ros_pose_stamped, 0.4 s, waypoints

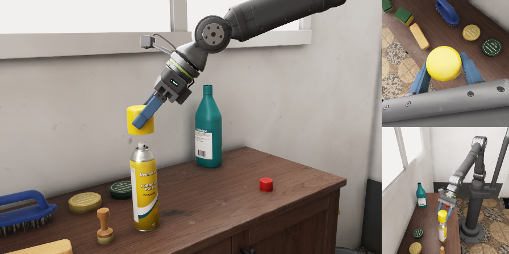R 400 642 1047, 34 58 -74, 86 -51 0, 56. Camera -248 969 1205, 79 -56 -24, -58 -82 -3
pose: {position: {x: 0.3998, y: 0.6424, z: 1.0473}, orientation: {x: -0.810, y: -0.463, z: -0.312, w: 0.180}}
gripper: {position: 0.0557}

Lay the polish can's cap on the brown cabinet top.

pose: {position: {x: 0.4470, y: 0.5999, z: 1.0393}, orientation: {x: -0.828, y: -0.429, z: -0.319, w: 0.166}}
gripper: {position: 0.0497}
